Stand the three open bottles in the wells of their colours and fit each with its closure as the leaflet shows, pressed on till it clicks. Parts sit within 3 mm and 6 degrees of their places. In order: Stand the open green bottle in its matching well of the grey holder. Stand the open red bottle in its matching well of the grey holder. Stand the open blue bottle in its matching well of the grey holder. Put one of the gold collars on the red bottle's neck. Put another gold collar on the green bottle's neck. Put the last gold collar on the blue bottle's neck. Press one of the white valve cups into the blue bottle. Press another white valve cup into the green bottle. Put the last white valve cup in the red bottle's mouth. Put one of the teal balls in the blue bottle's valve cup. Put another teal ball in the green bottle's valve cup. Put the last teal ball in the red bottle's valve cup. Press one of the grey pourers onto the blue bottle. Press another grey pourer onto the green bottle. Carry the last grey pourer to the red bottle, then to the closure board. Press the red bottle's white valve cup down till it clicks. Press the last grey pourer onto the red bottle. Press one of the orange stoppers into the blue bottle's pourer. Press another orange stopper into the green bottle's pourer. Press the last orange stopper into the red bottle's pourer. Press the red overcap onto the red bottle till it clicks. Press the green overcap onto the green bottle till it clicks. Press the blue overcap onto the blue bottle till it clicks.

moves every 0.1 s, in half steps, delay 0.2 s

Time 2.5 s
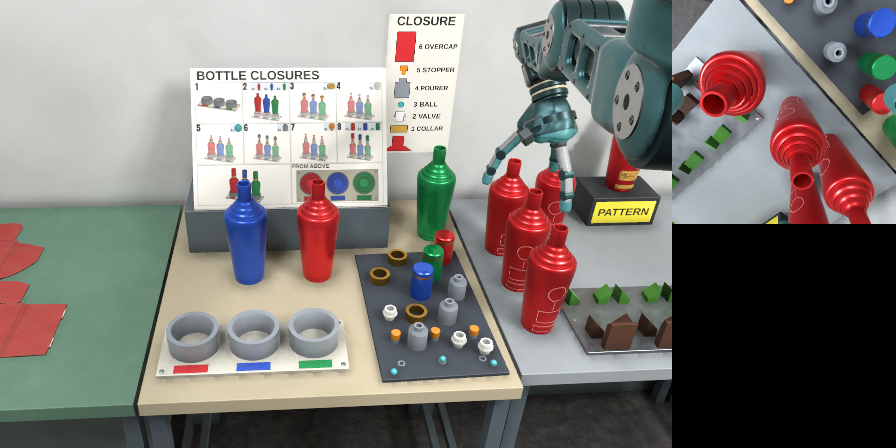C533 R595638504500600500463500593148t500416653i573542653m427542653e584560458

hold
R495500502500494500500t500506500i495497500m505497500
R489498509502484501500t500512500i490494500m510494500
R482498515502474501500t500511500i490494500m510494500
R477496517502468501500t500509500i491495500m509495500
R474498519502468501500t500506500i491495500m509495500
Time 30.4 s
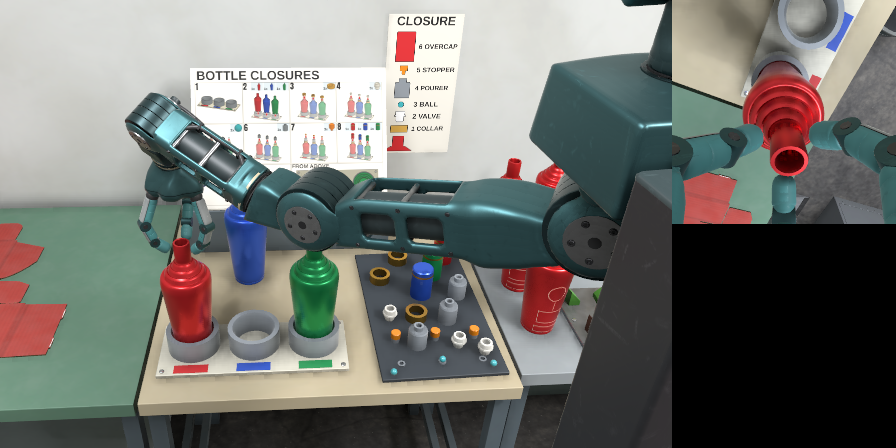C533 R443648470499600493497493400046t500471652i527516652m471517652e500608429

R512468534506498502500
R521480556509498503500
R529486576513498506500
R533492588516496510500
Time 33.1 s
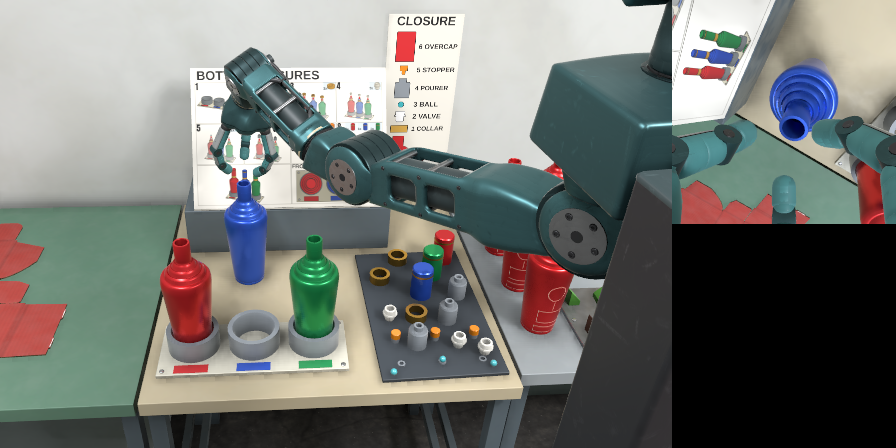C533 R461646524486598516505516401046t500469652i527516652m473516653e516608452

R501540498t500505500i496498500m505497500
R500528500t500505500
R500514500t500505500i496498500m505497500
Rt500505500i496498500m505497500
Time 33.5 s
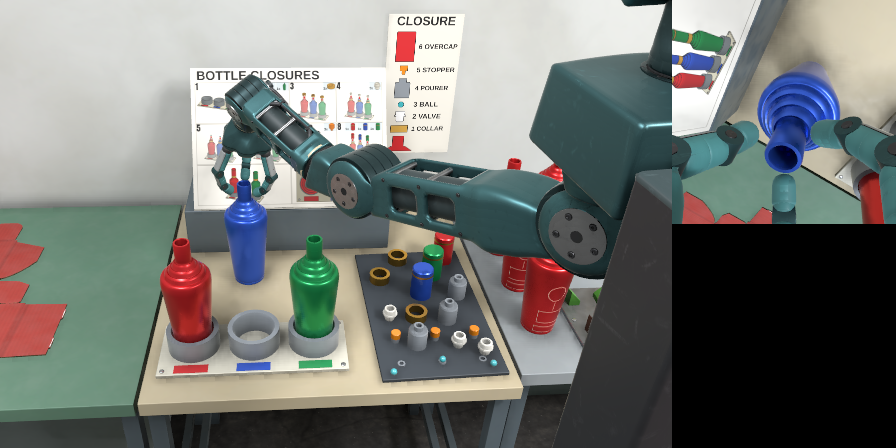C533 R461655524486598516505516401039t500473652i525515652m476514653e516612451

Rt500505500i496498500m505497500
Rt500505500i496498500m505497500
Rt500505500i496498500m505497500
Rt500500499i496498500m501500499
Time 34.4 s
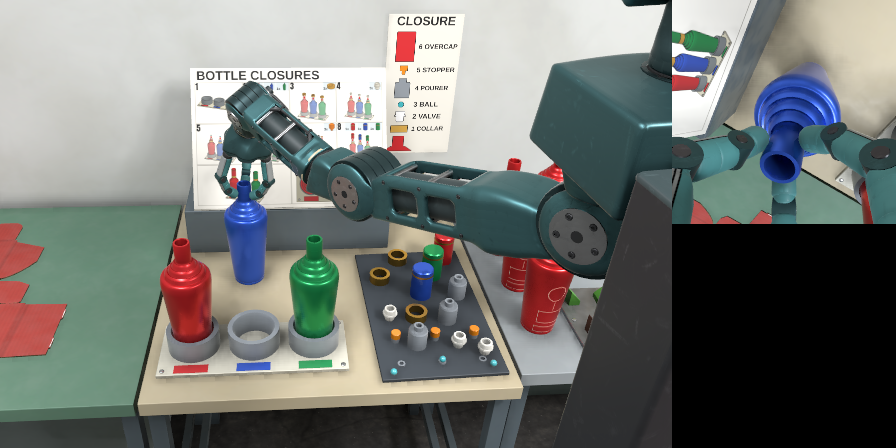C533 R461656524486598516505516401023t500480652i517510652m483510652e516612451

R500458500t500530482i466480473m536479471
R501460498t500533479i462478468m539477466
R501472498t500535476i460477463m542475460
hold
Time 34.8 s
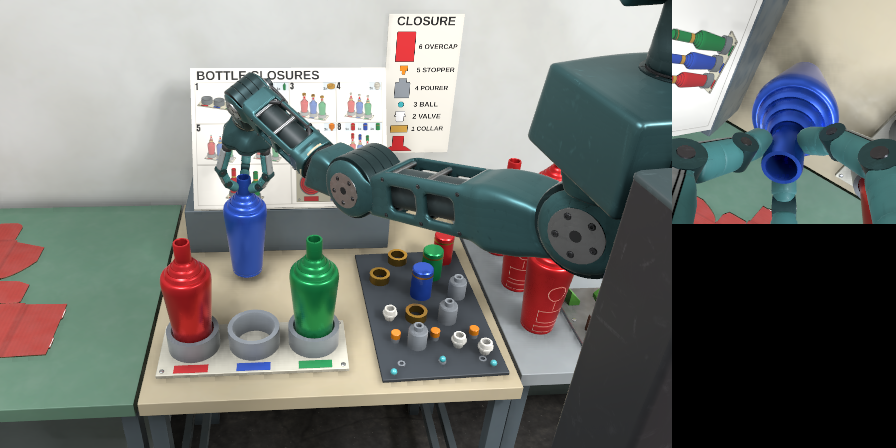C533 R461651524486598515505516401021t500482652i517510652m484509652e516610452

hold
hold
R503480491
R506462477500496500500
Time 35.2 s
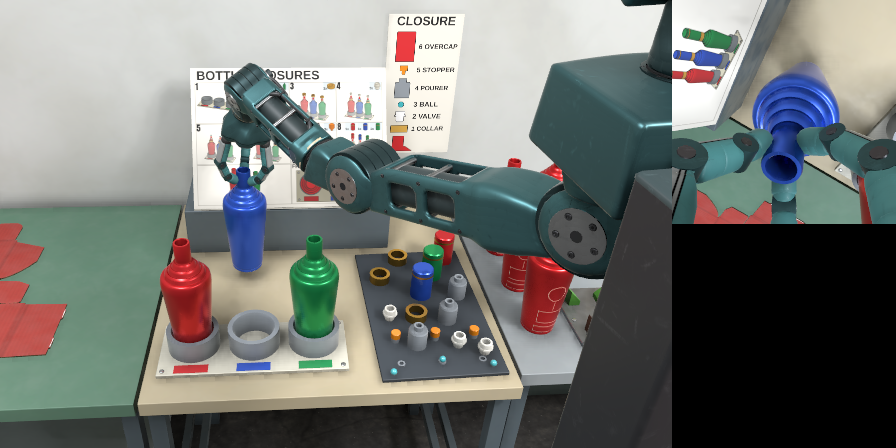C533 R461649524486598515505516401020t500482651i517510651m484509652e516609452

R509458450498492499500
R514464424496488499500
R516474406496484499500
R518482400495482496500
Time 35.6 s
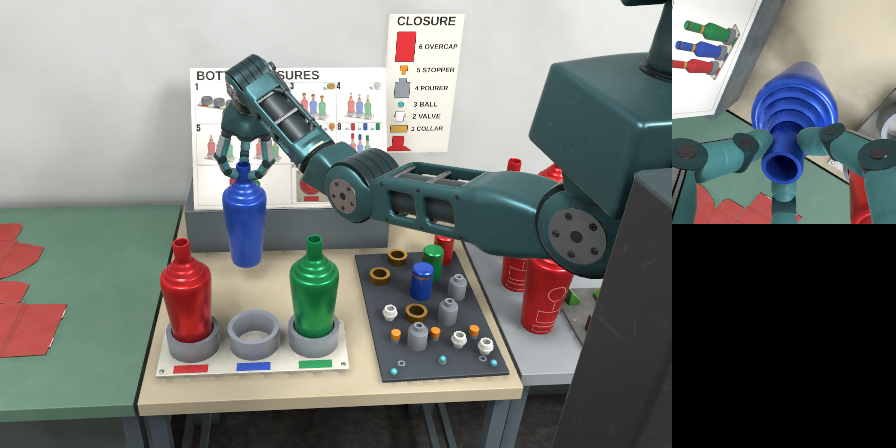C533 R462642516486598514509516402020t500482651i517510651m484509652e516618448

R518488398495482496500
R518492398495482496500
R519498397497482497500
R518502398497482497500
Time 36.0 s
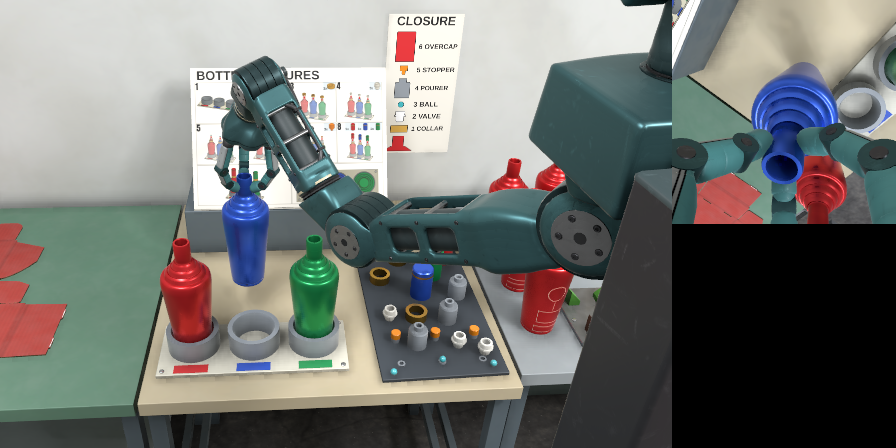C533 R466639492486598510524513404020t500482651i517510651m484509652e516630440

R516506412496484499500
R511506432496488499500
R507504462
hold
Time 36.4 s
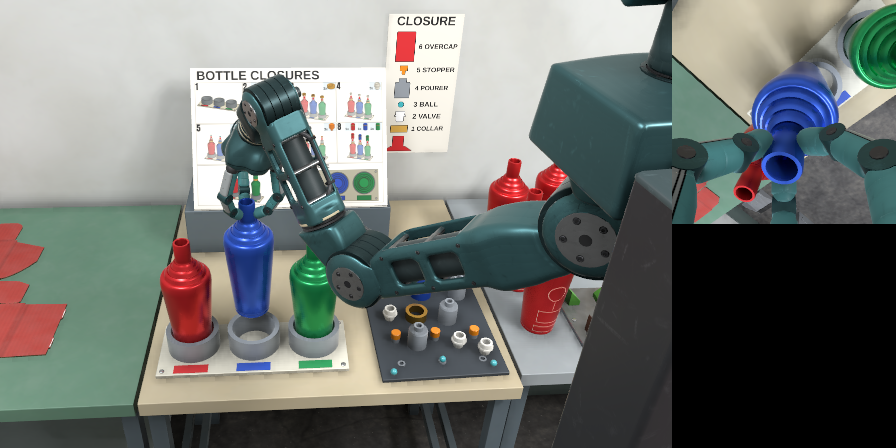C533 R469640474485599508534512407020t500482651i517510651m484509652e517639431

hold
hold
R500508500498498499500
R500520500
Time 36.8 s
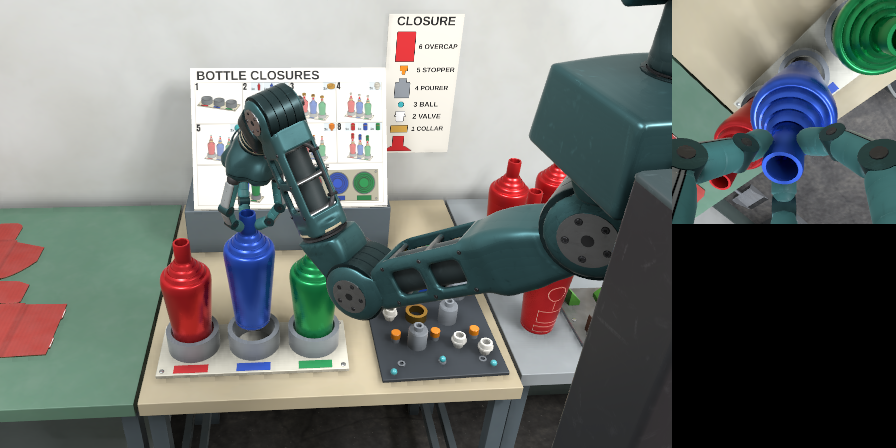C533 R470641472486599506535511407020t500482651i517510651m484509652e517639430

R502528501498500499500
R503526499
R501514498
R501502498
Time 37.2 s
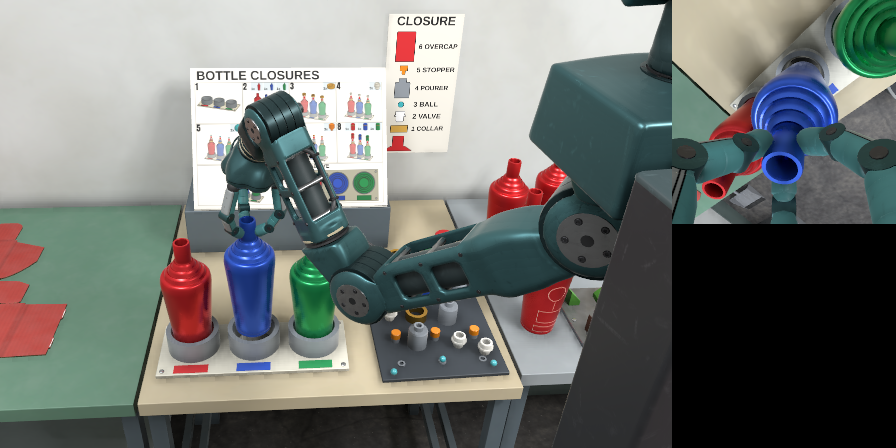C533 R470647472487599505536510407020t500482651i517510651m484509652e519642430

hold
hold
hold
R502512501
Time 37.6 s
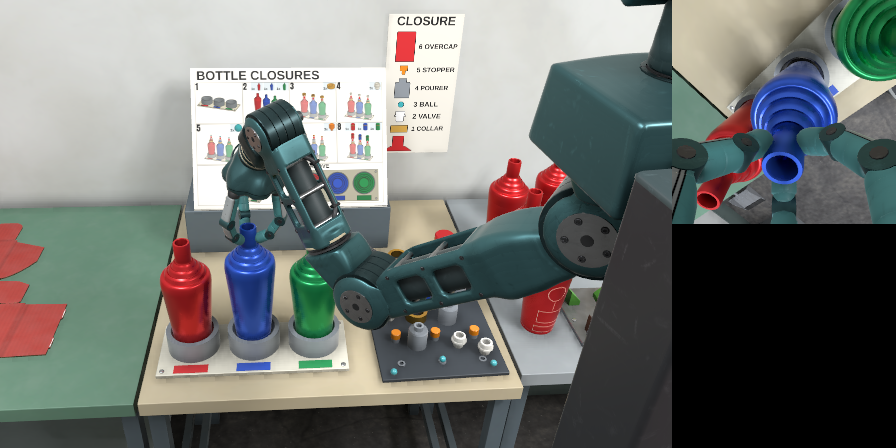C533 R470647471487599505536510407020t500482651i517510651m484509652e519643429

R502528501
R501530498
R501526498t500527484i467481474m534479473
R500516500t500510496i487493494m513492494
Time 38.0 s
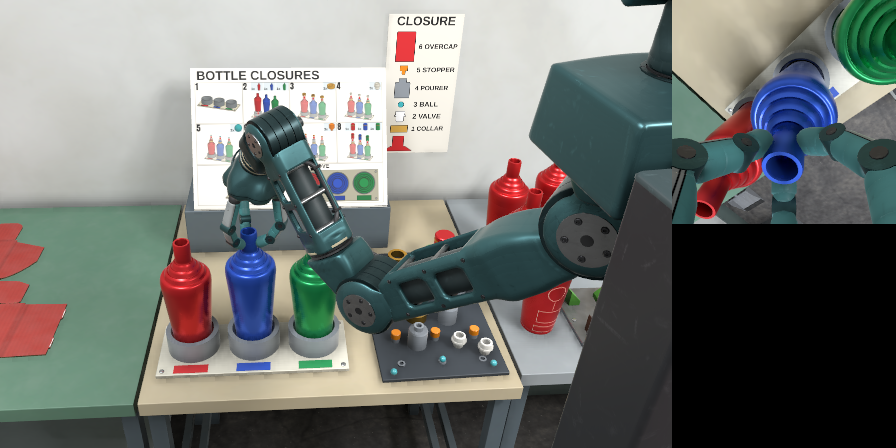C533 R470652472487599505536510407020t500482651i517510651m484509652e522646428

Rt500499500i500500501m500500501
Rt500499500i501501500m499500500
R502502501t500499499i501501499m499500499
R500500500t500499499i501501499m499501499
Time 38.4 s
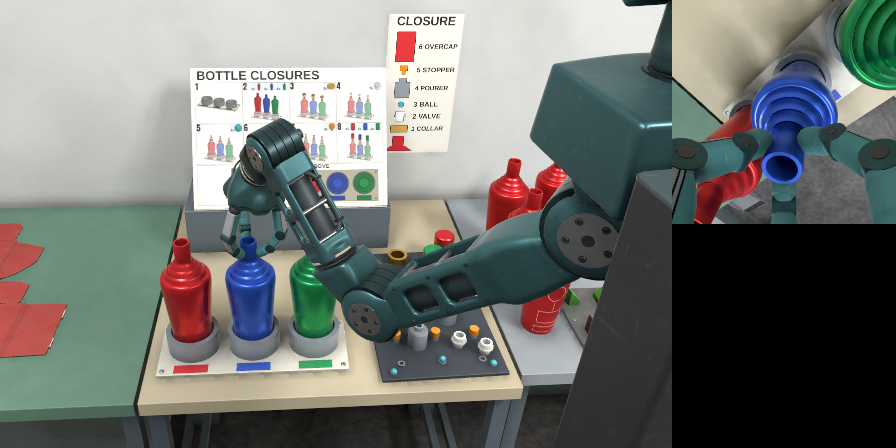C533 R470654471486599505536510407024t500480652i518510653m482510653e522647427

R500496500t500494500i504503500m495503499
R500478500t500488500i509505500m491505499
R502460501t500496501i503502501m496502500
R505454504t500494500i506503500m495503500
